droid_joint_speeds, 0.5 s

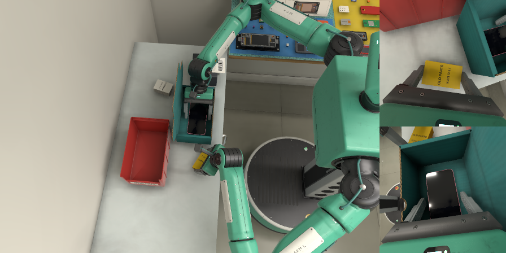R joints 82 41 -90 103 -79 58 -34, 576 -70 19, -1 54 -84, 100 0 -1, 87. L joints 70 45 -78 125 -123 80 53, 534 123 18, 40 -20 -90, -44 -90 0, 89. Torso joints 606. Base. Camera 526 465 1151, 6 -39 -92, -99 -10 -3

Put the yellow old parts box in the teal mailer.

[0.22, 0.11, 0.07, 0.08, 0.23, 0.18, 0.06, 0.20, 0.19, -0.03, 0.18, 0.00, 0.28, 0.16, 0.09, 0.21, -0.009, 0.000, 0.000, 0.000]
